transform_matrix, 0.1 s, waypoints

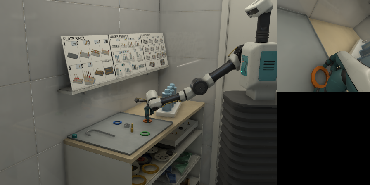R 597 -336 19, 0 -1 -100, 13 -99 1, 38, tips 15 9 125, 15 81 126, 6 44 71, -10 40 63, -21 39 57. Base. Camera 627 1468 654, 2 -97 -24, -100 -2 0
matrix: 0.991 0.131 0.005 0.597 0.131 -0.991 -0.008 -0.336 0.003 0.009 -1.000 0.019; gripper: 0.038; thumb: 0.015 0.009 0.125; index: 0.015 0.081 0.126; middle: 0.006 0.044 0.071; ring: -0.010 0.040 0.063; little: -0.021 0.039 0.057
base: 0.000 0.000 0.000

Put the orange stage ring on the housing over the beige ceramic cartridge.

matrix: 0.991 0.131 0.005 0.595 0.131 -0.991 -0.009 -0.335 0.004 0.010 -1.000 0.014; gripper: 0.023; thumb: 0.015 0.014 0.125; index: 0.015 0.075 0.126; middle: 0.006 0.044 0.067; ring: -0.010 0.040 0.061; little: -0.021 0.040 0.054
